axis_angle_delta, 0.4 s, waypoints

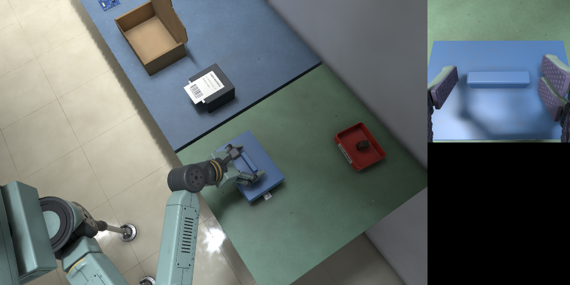R 738 -25 96, 73 7 -68, 10 -99 0, 90. Base. Camera 583 -269 992, 9 36 -93, 90 -43 -8

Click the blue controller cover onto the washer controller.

position: -1.1 -0.1 3.6
